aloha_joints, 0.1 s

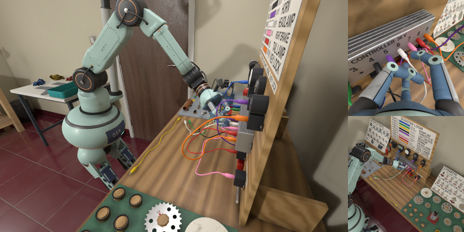R joints -13 32 104 -106 47 -101, 642 -30 1007, 70 -56 -45, -71 -55 -44, 29, tips 0 29 103, 17 10 146, -17 9 146. Torso joints 268. Base. Camera 658 -554 1305, -35 80 -48, 92 38 -4
[-0.221, 0.558, 1.810, -1.853, 0.829, -1.763, 0.21, 0.000, 0.029, 0.103, 0.017, 0.010, 0.146, -0.017, 0.009, 0.146, 0.268, 0.000, 0.000, 0.000]

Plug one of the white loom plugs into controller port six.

[-0.236, 0.533, 1.842, -1.846, 0.842, -1.757, 0.20, 0.000, 0.029, 0.103, 0.017, 0.010, 0.146, -0.017, 0.009, 0.146, 0.268, 0.000, 0.000, 0.000]
